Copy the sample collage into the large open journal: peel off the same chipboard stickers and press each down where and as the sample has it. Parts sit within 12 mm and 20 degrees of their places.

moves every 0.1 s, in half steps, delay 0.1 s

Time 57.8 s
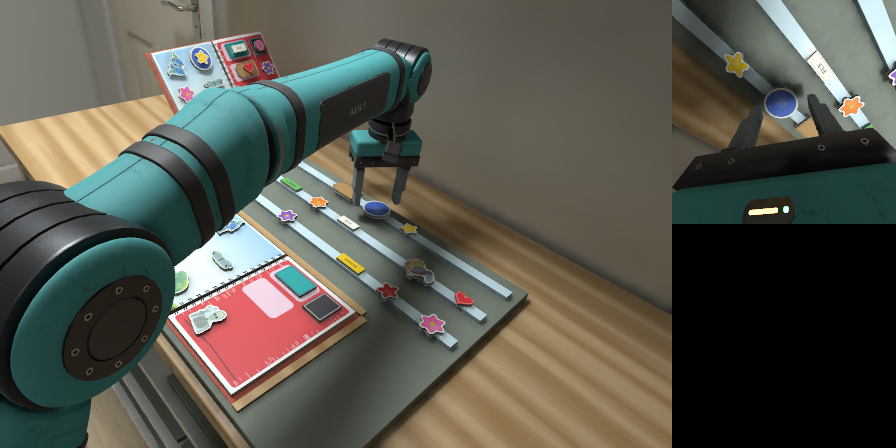C536 R528611424499600499402499481064

hold
hold
hold
R498514498502500500500
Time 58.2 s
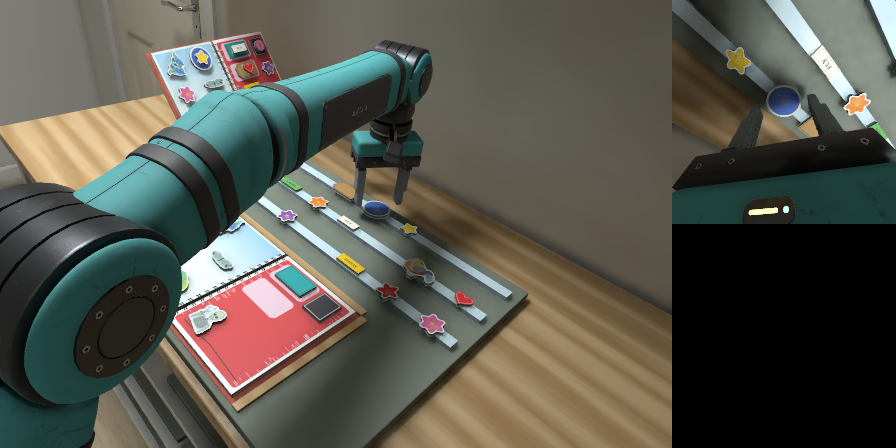C536 R529611425500600499402500481064

R499528496
R499526496
hold
R500500498
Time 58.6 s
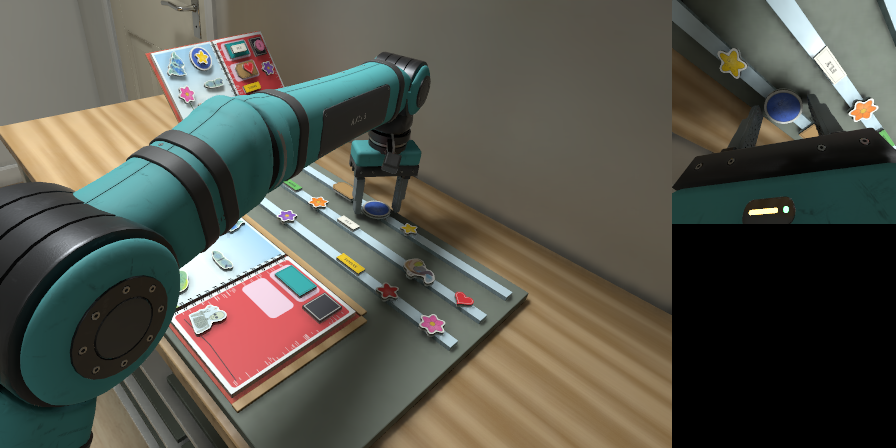C536 R529616424500600500402500481064

hold
R500496498502500500460
R500496498502500500460
R498496498500500500460
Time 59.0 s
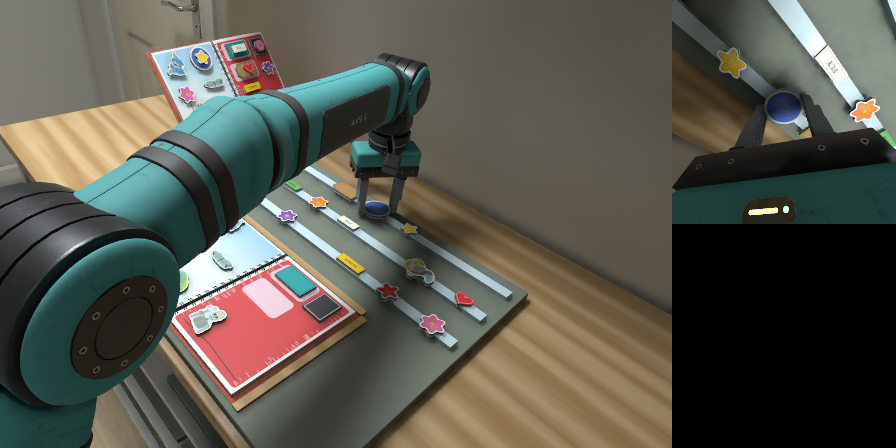C536 R529616425500600500402500481050

R499496496500500500490
R500492498500500500490
R501482496500500500490
R495472495
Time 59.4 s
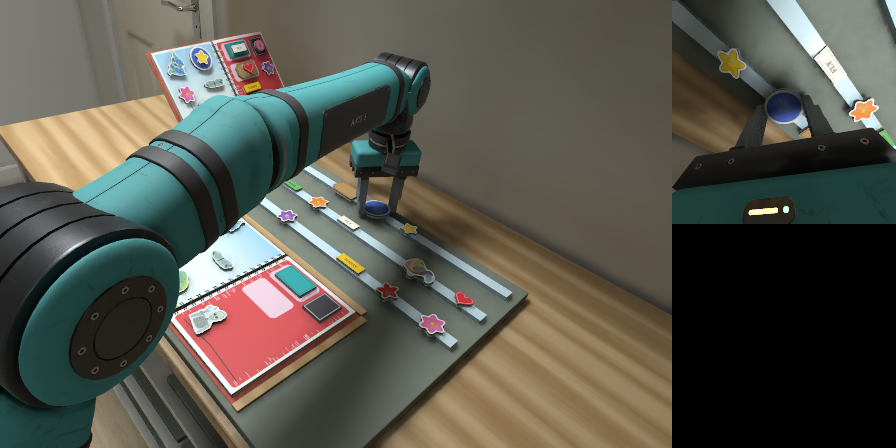C536 R529615425500600500402500481050

R488462489
R469460480
R448464465
R424474452
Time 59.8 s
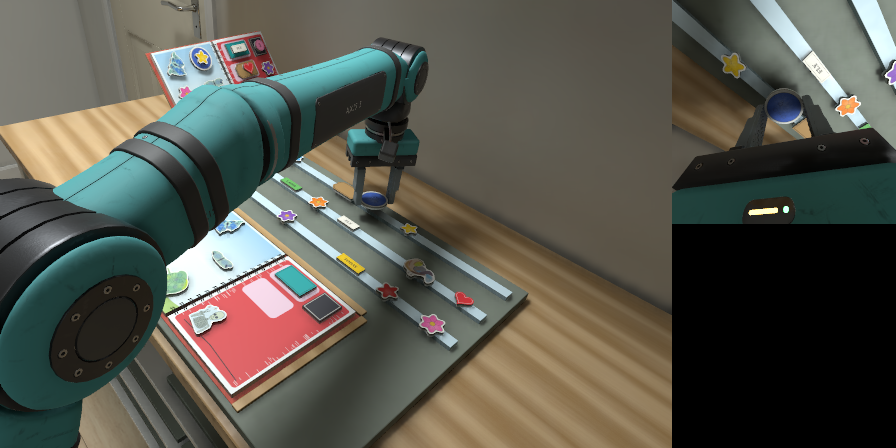C536 R525609422500600500402500481050

R404484440
R393492432
R390496429
R388496429
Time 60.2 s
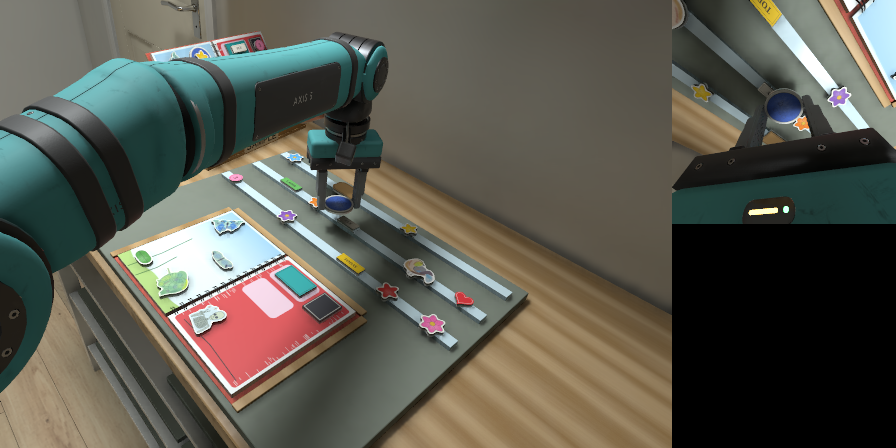C536 R508607412500600500402500481050

R387498431
R391502432
R399508435
R413514444
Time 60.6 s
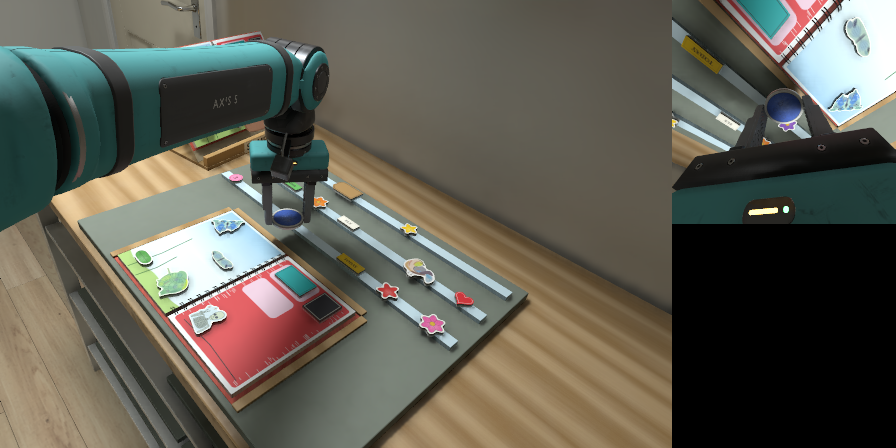C536 R485608398500600500402500481050

R437516459
R460514474
hold
hold
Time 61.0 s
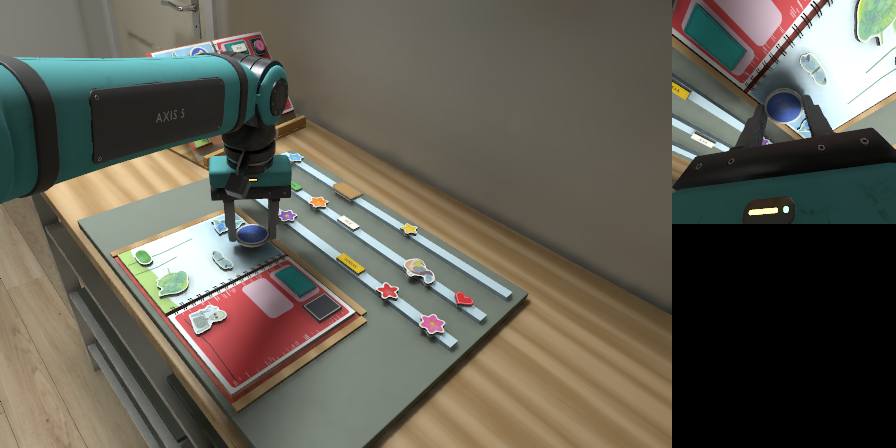C536 R476611392500600500402500481050

hold
R500510498
R500522498
R500522498
R500512498500498498510
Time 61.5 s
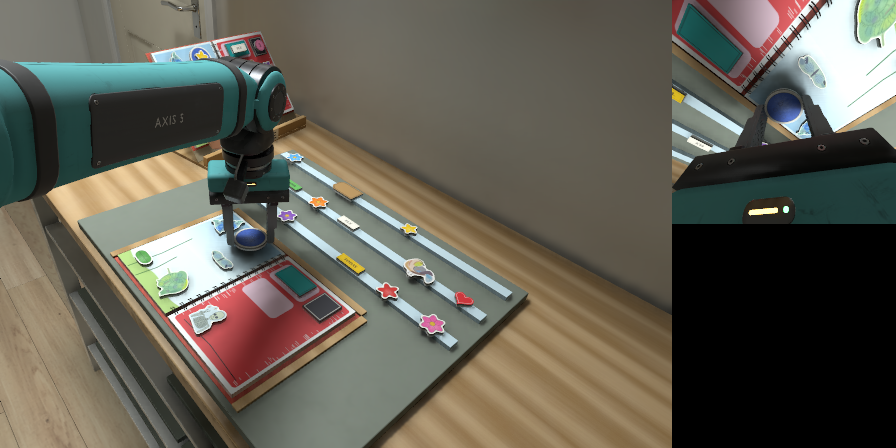C536 R476614393500600500402500481050

R498502498500498498507
R498498498
R500484498
R502474498502500500500
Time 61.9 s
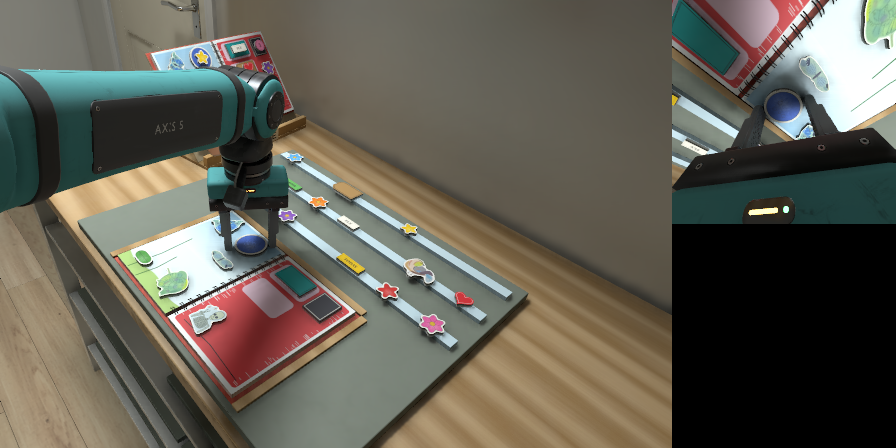C536 R476615393501600500402501480057

R509474508509500496500
R513486517517500489460
R510496517515500489460
R506500508510500494465
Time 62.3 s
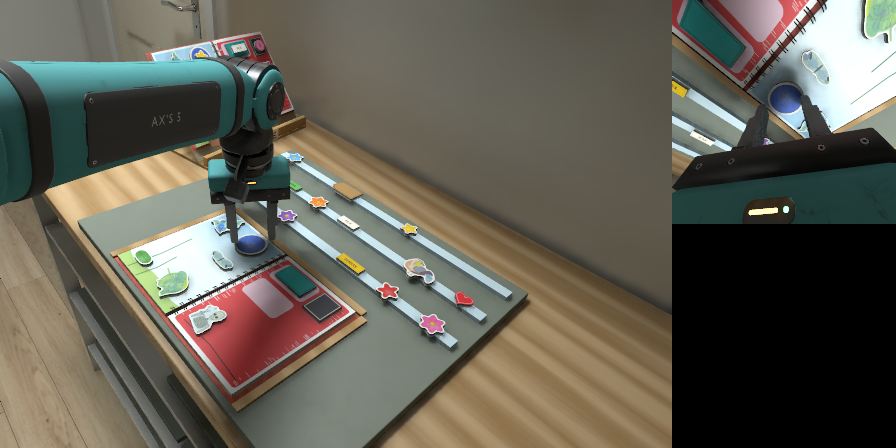C536 R477612394503600505402504480035

R502502501
R501504498
R499504497
R501504498
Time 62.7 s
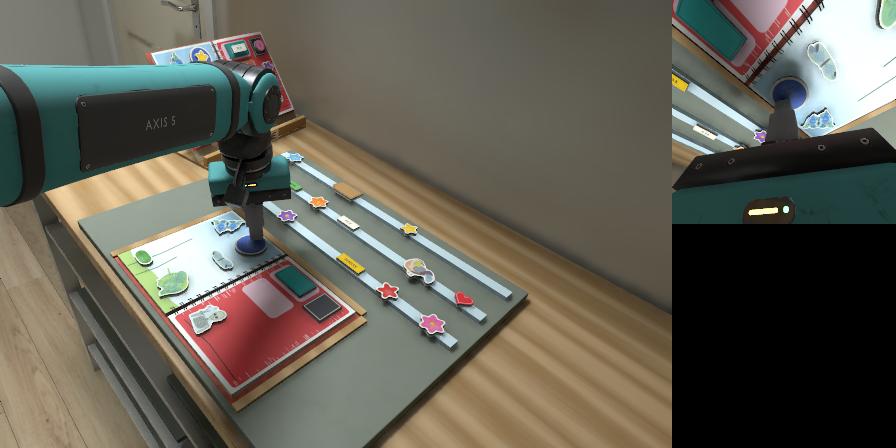C536 R478612396506599509402507481000

R501504498
R501504496
R499504496
R499504496
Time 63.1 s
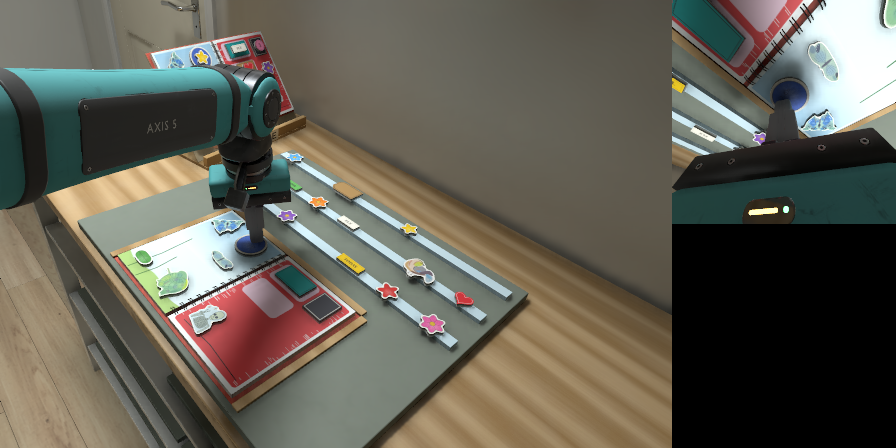C536 R478614396506599509402507481000

R499506496
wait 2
R499488496
R501472498497502501500
R506466502489506507500
R515470513484514512540
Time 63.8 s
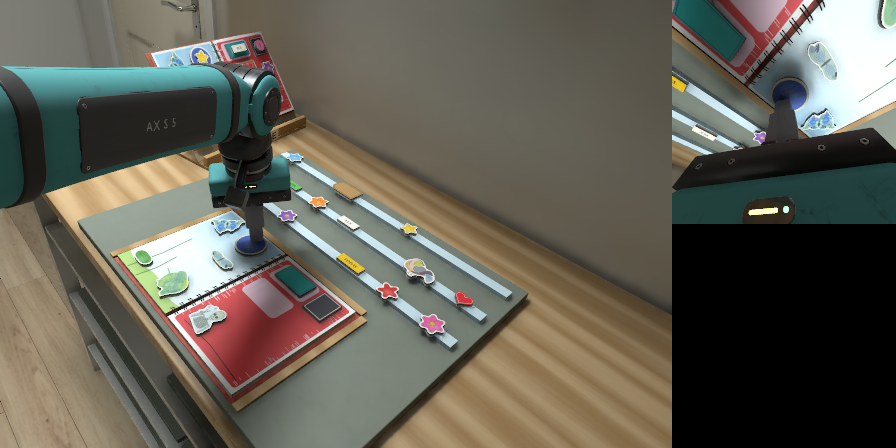C536 R478611396505600508402507481000

R535478537486528511540
R556480563492544507540
R577484587498558502540
R592490604500570500526
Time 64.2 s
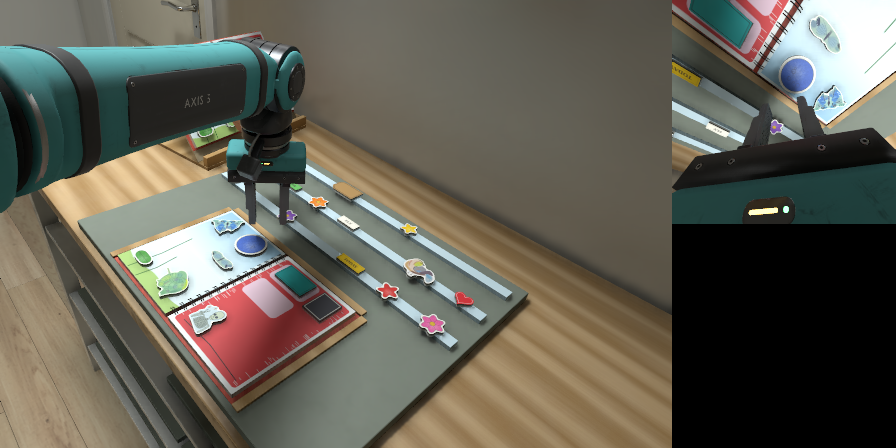C536 R485607404500600500400500501054

R598496612502576500500
R599498614502576500500
R595506608502572499500
R587514599499566498500
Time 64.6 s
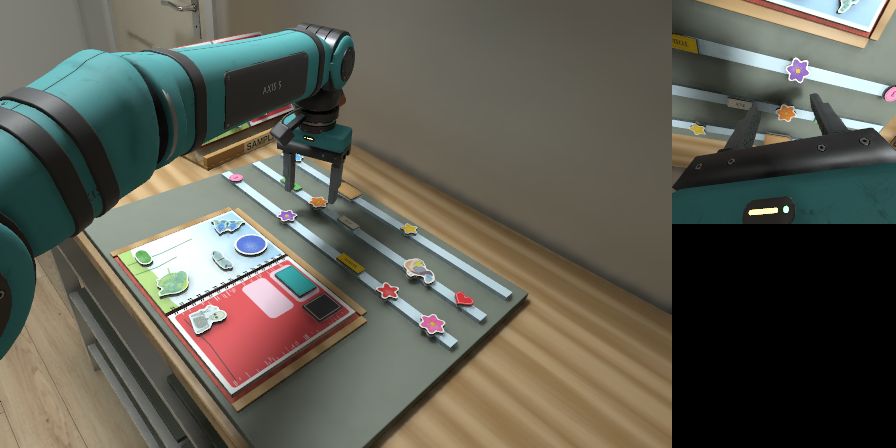C536 R503607425499600500412499547070

R567522576501552497500
R547520552502536499500
R524510527501520499500
R511502508
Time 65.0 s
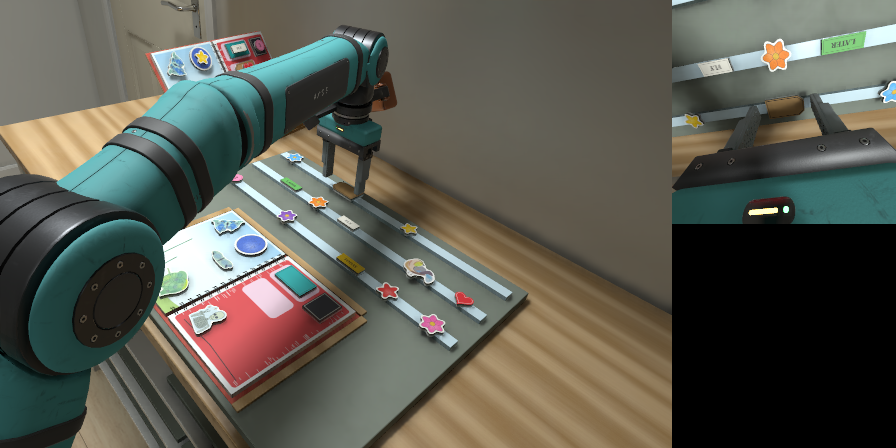C536 R515611438500600500431500572070

R501500501
hold
hold
R500514497
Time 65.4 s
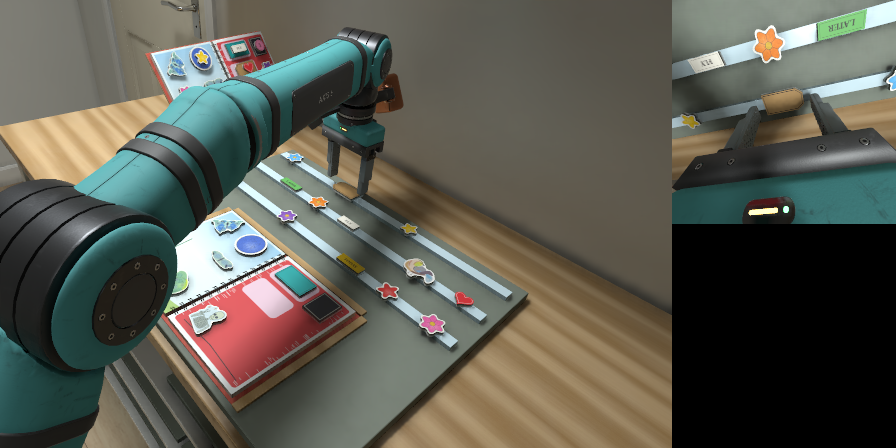C536 R515611439500600500432500573070

R500530497501498501500
R500528497
R501512496500500500460
R500498497500500500460
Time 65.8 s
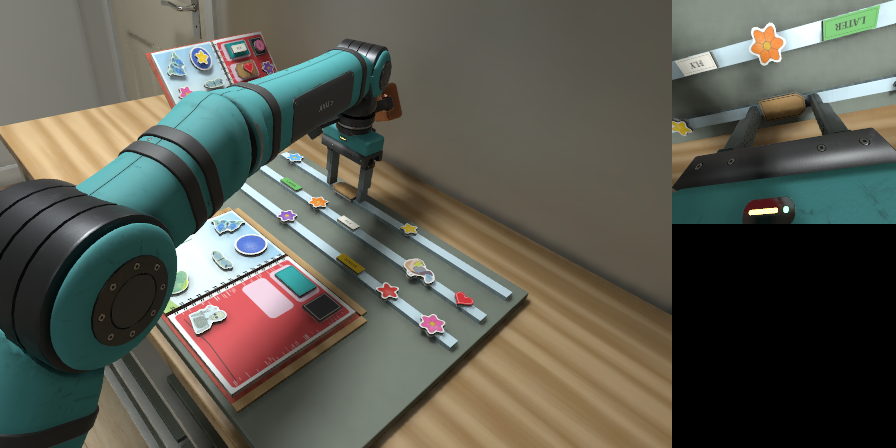C536 R515616439500600500431500573058

R500496497500500500460
R500496497500500500490
R500496497501500499490
R500488497500500500490
R498476496
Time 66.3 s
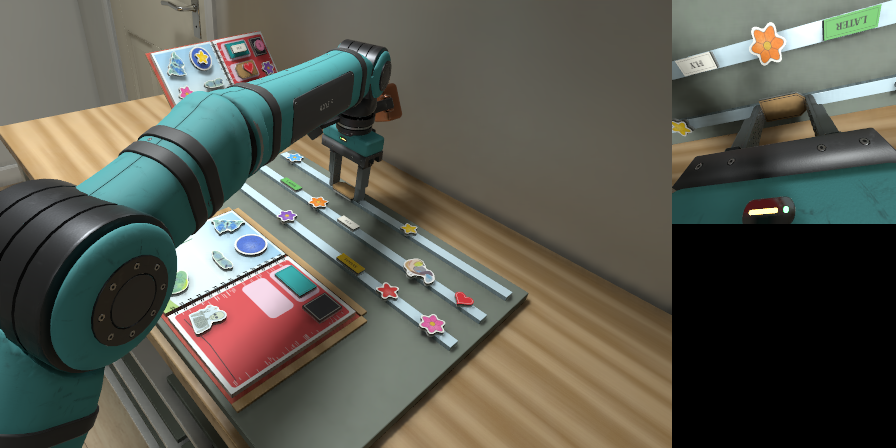C536 R515616439500600500431500573057

R497466489500500500500
R491460475
R480462448
R470468422
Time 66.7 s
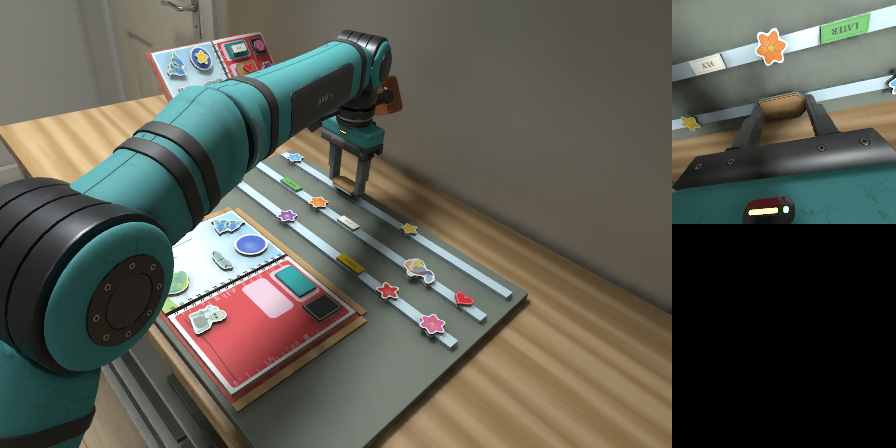C536 R515611438500600500431500573057

R459478395
R453488378
R449494368
R448496367
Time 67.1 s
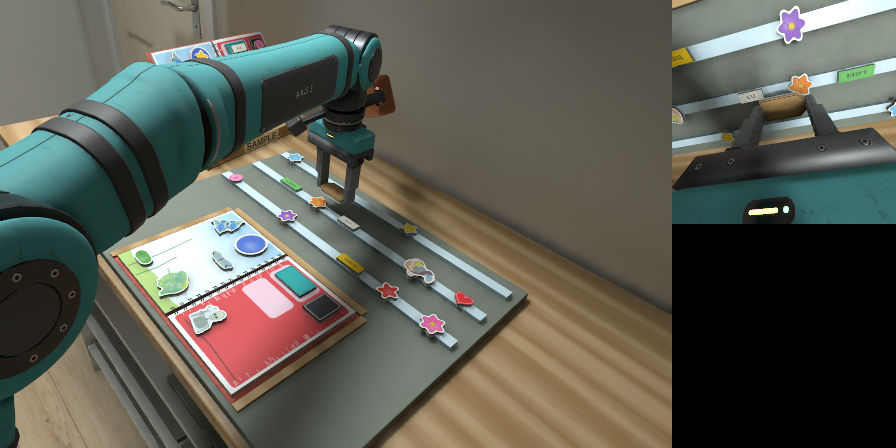C536 R507607418500600501431500573057

R448498367
R448498366
R449498366
R450498368
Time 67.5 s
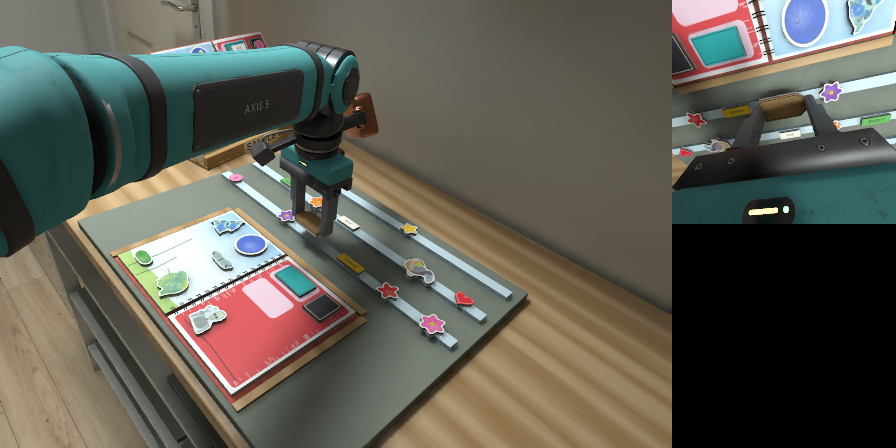C536 R497607393500600501431500573057

R452504375
R456512385
R465516410
R475516437
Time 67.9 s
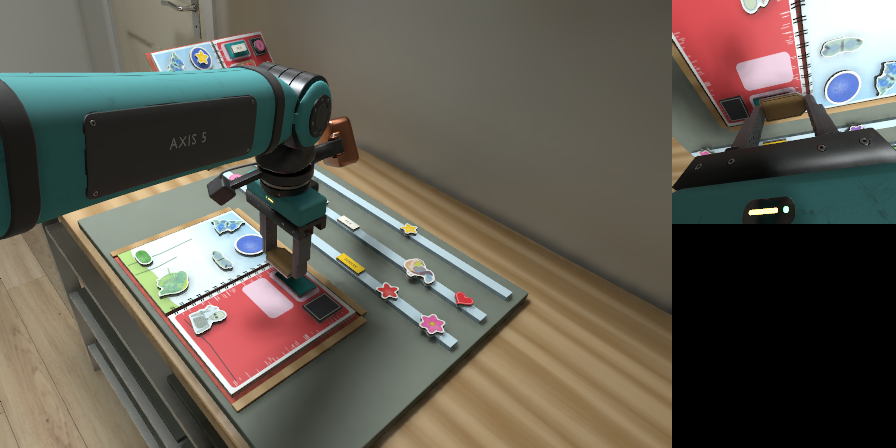C536 R489609371500600501431500573057

R487510468
hold
hold
R499498499
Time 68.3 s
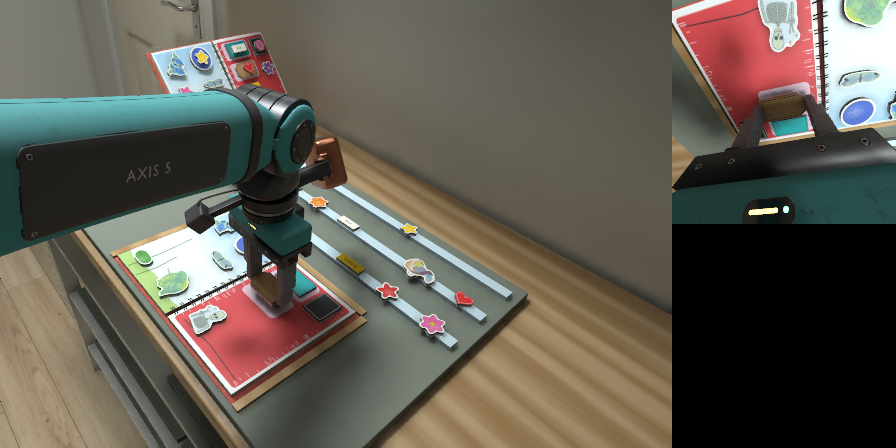C536 R486611365500600500431500573057

hold
R499500499
R497510497
R496522499
R496522499500502500500
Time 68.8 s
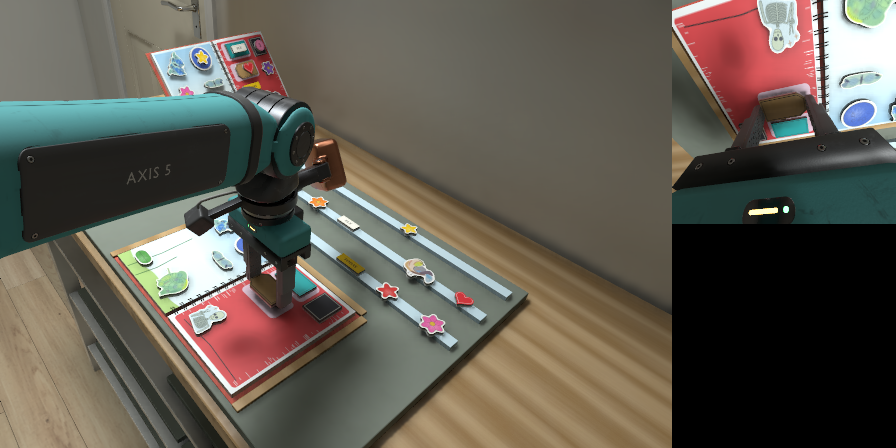C536 R486612365500600500431500573057

R497512500500502500510
R499502499500500500507
hold
R500486497
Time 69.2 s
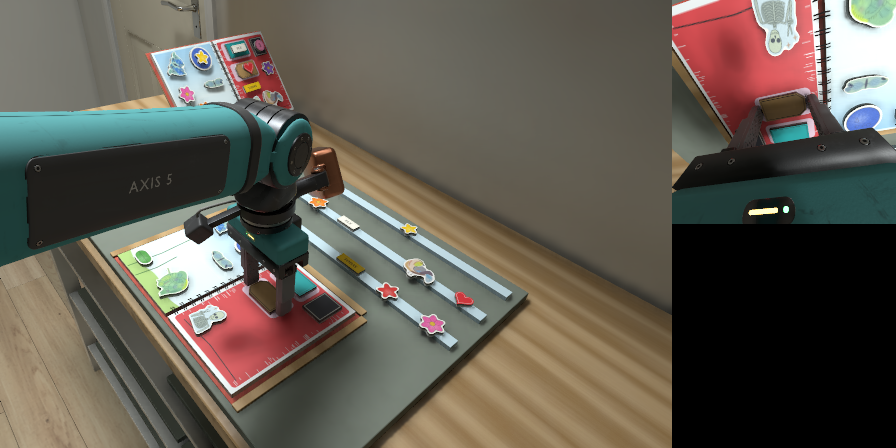C536 R486615365500600500432500573064

R503474497501500499500
R514474497500500489500
R524486495499500480460
R520498497500500483460
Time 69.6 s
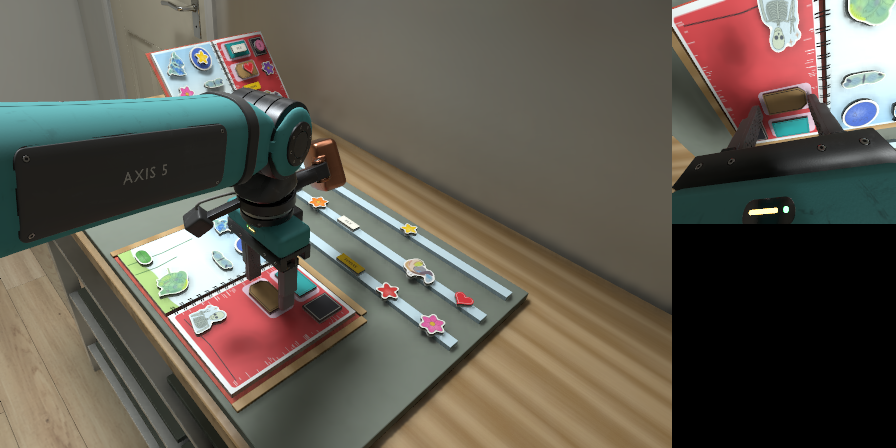C536 R488612365506600500432504573042

R511502498500500492460
R503502497500500497476
R502504499
R499504498
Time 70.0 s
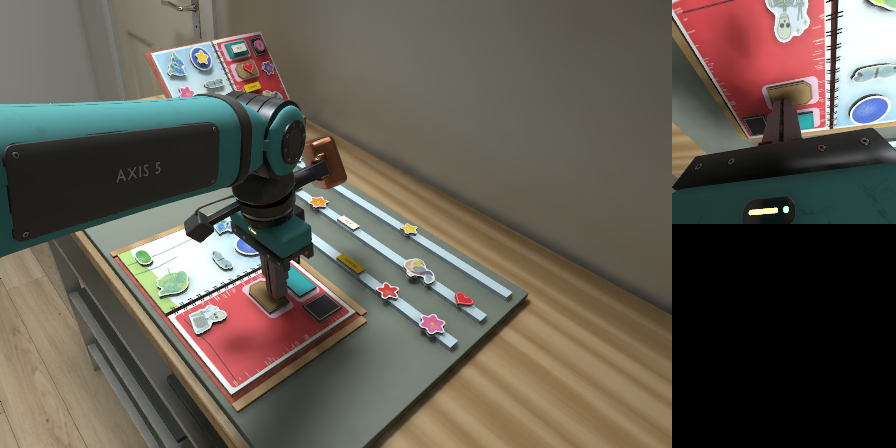C536 R489612365510600500432507573000

R499506498
hold
R500504497
R500504497
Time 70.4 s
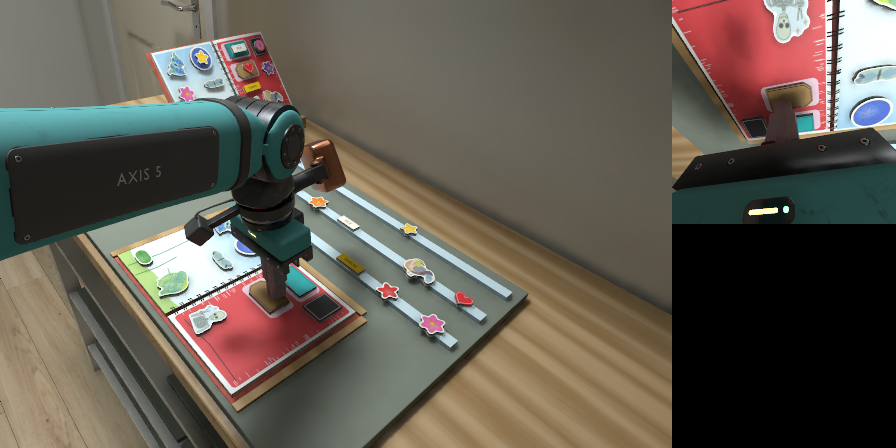C536 R489614365510600500432507573000

R500506497
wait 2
R500488497
R502472499
R507466505501500510500
R519472516501500520540
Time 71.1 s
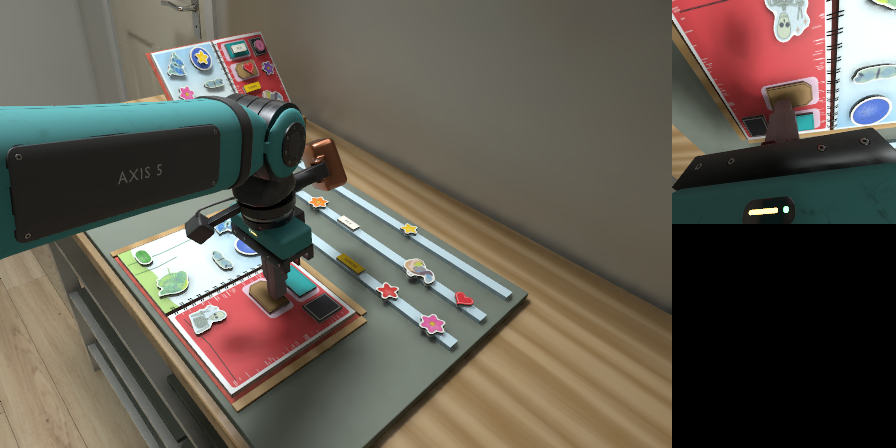C536 R489612365509600500432507573000

R547480536500500518540
R577480557500500508540
R602492573500502503530
R608508577
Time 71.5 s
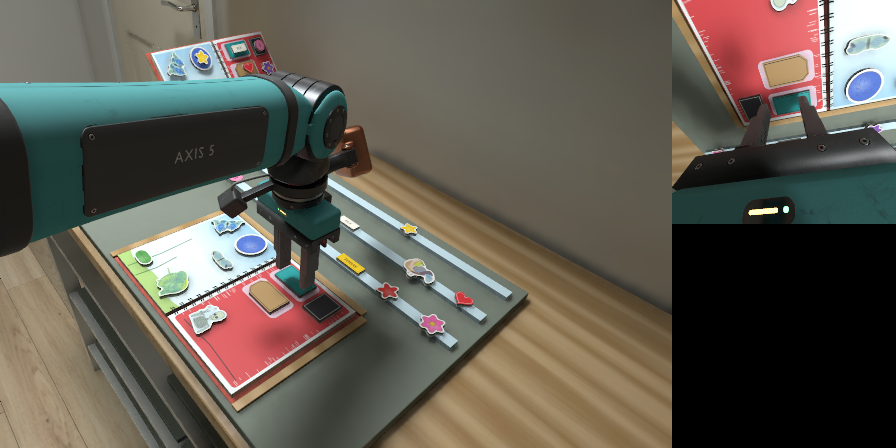C536 R499607373500600500432500573058

R592520566
R566522546
R534512522
hold
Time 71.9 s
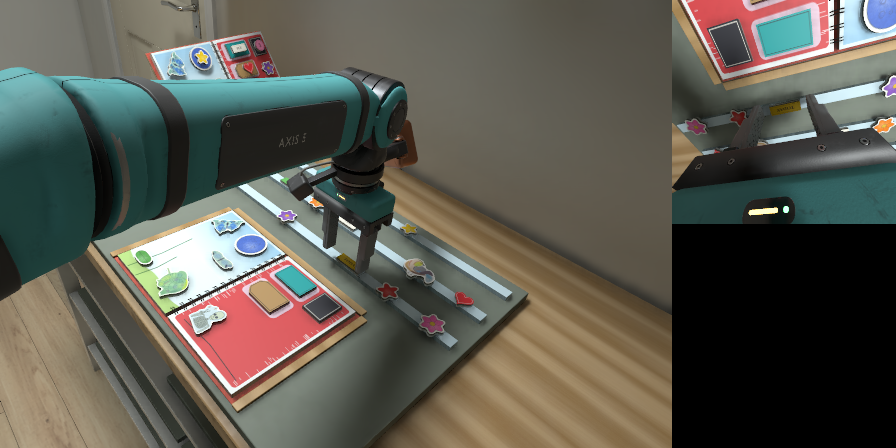C536 R514611384499600500432499574060

hold
hold
R500516500500498497500
R499530501
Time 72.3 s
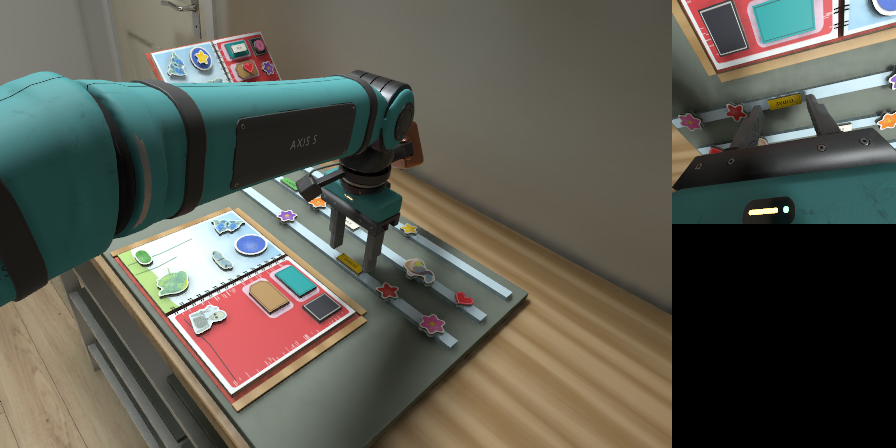C536 R516611385500600500432500574060

R497528500
hold
hold
hold
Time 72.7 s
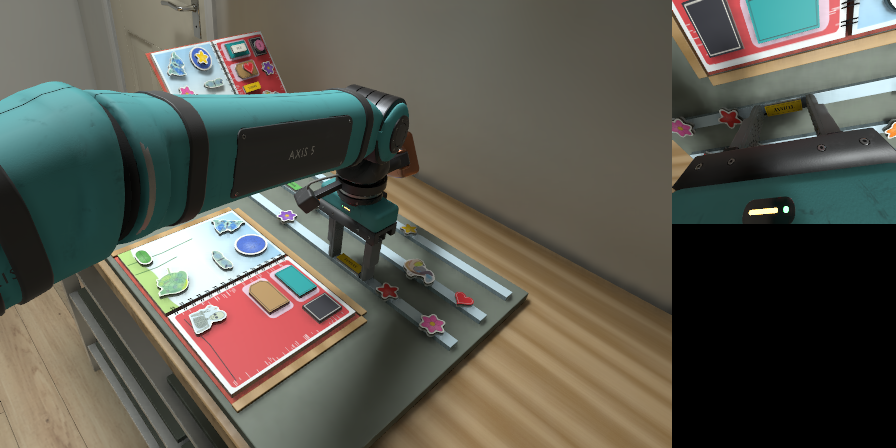C536 R515616385501600500432501573060

R501498499501500499460
R501498499501500499460
R500496497500500500460
R499496499500500500490
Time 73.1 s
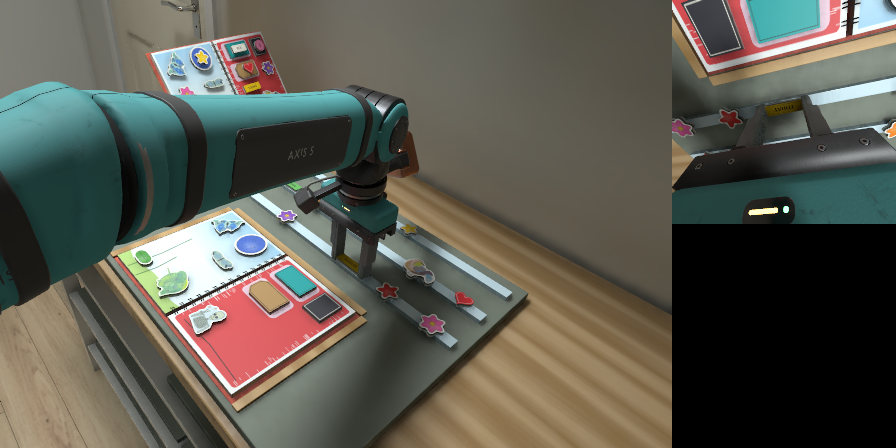C536 R516616385501600500432501573047

R499492499500500500490
R499484499500500500490
R496472496
R490464490
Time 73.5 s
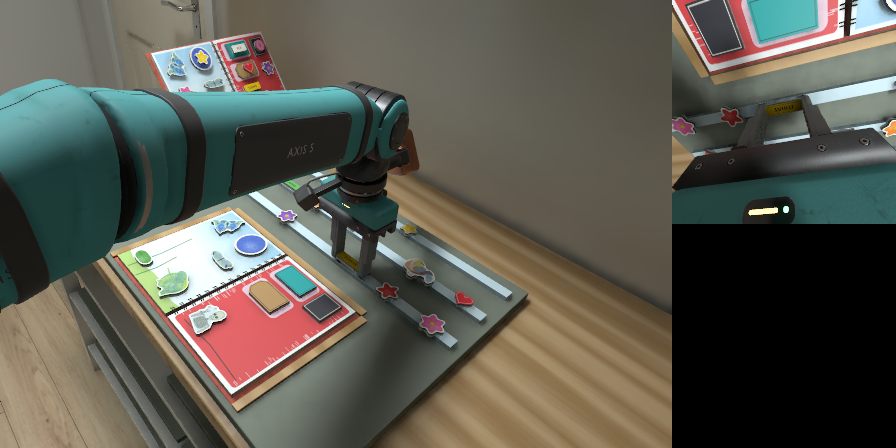C536 R515614385501600500432501573047

R473462479
R451466464
R428474451
R412484438
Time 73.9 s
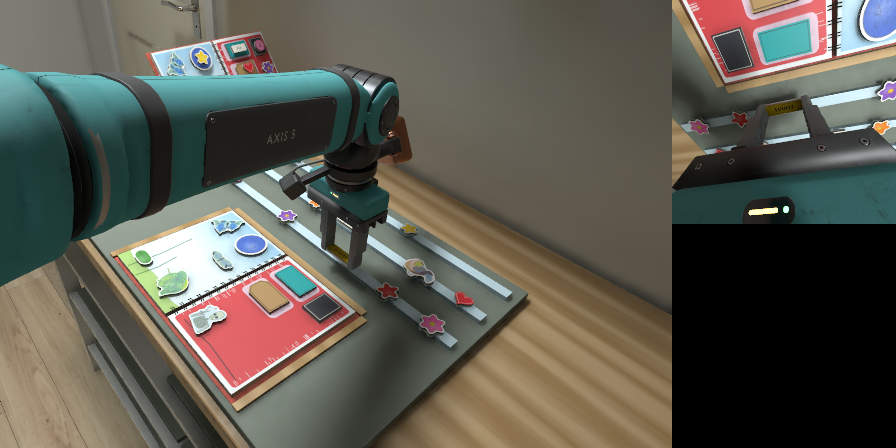C536 R508608380501600500432501573047

R402494434
R400498431
R401502432
R407508435
